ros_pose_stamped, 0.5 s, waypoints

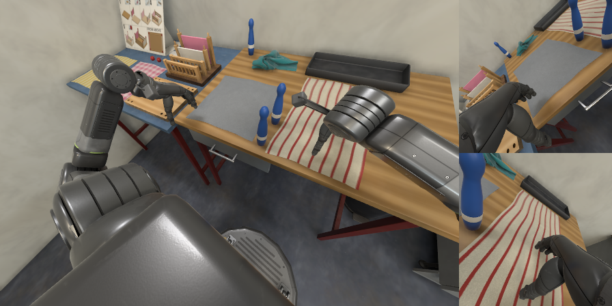R 509 50 840, 0 2 -100, 100 0 0, 91, tips 15 -6 124, 21 99 126, 4 100 125, -12 100 122, -28 100 105. L 325 479 874, 0 -2 -100, -100 0 0, 90, tips 15 6 124, 21 -99 126, 4 -100 125, -13 -100 122, -28 -100 105. Base. Head 40 49. Camera 138 53 1239, 35 42 -84, 63 -76 -11
right_pose: {position: {x: 0.5091, y: 0.0500, z: 0.8398}, orientation: {x: -0.706, y: -0.708, z: -0.007, w: 0.009}}
right_gripper: {position: 0.0905}
right_thumb: {thumb_x: 0.0151, thumb_y: -0.0060, thumb_z: 0.1242}
right_index: {index_x: 0.0210, index_y: 0.0988, index_z: 0.1255}
right_middle: {middle_x: 0.0040, middle_y: 0.1002, middle_z: 0.1253}
right_ring: {ring_x: -0.0125, ring_y: 0.1003, ring_z: 0.1217}
right_little: {little_x: -0.0281, little_y: 0.0997, little_z: 0.1046}
left_pose: {position: {x: 0.3249, y: 0.4791, z: 0.8738}, orientation: {x: 0.708, y: -0.706, z: 0.008, w: 0.008}}
left_gripper: {position: 0.0905}
left_thumb: {thumb_x: 0.0152, thumb_y: 0.0060, thumb_z: 0.1242}
left_index: {index_x: 0.0210, index_y: -0.0988, index_z: 0.1255}
left_middle: {middle_x: 0.0040, middle_y: -0.1001, middle_z: 0.1253}
left_ring: {ring_x: -0.0125, ring_y: -0.1003, ring_z: 0.1216}
left_little: {little_x: -0.0281, little_y: -0.0998, little_z: 0.1045}
base: {forward: 0.0000, left: 0.0000, turn_left: 0.000}
head: {pan: 0.701, tilt: 0.863}

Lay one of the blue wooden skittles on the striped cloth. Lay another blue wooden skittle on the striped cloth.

right_pose: {position: {x: 0.5156, y: 0.0640, z: 0.8671}, orientation: {x: -0.667, y: -0.728, z: -0.101, w: 0.122}}
right_gripper: {position: 0.0624}
right_thumb: {thumb_x: 0.0151, thumb_y: 0.0074, thumb_z: 0.1244}
right_index: {index_x: 0.0210, index_y: 0.0867, index_z: 0.1256}
right_middle: {middle_x: 0.0040, middle_y: 0.0870, middle_z: 0.1254}
right_ring: {ring_x: -0.0125, ring_y: 0.0877, ring_z: 0.1217}
right_little: {little_x: -0.0280, little_y: 0.0886, little_z: 0.1096}
left_pose: {position: {x: 0.3438, y: 0.4380, z: 0.8986}, orientation: {x: 0.724, y: -0.671, z: 0.121, w: 0.105}}
left_gripper: {position: 0.0615}
left_thumb: {thumb_x: 0.0152, thumb_y: -0.0071, thumb_z: 0.1244}
left_index: {index_x: 0.0210, index_y: -0.0865, index_z: 0.1256}
left_middle: {middle_x: 0.0041, middle_y: -0.0869, middle_z: 0.1253}
left_ring: {ring_x: -0.0125, ring_y: -0.0865, ring_z: 0.1216}
left_little: {little_x: -0.0272, little_y: -0.0887, little_z: 0.1091}
